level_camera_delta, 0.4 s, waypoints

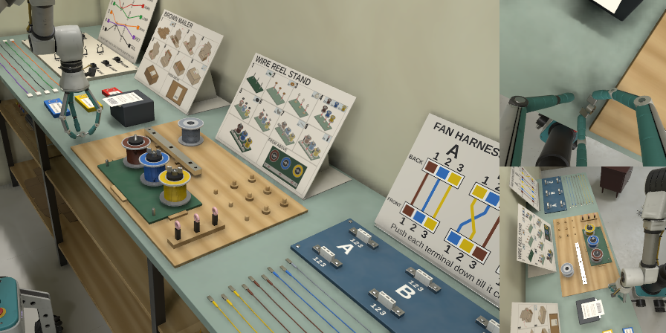R -491 720 1407, 0 100 1, 58 1 -81, 39, tips 0 -23 198, 24 11 199, -25 12 199. Base. Camera 747, 2 50 86, 100 -5 0

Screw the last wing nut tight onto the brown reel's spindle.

R517490499529501522485t500499500i493499498m507498499 B500500500
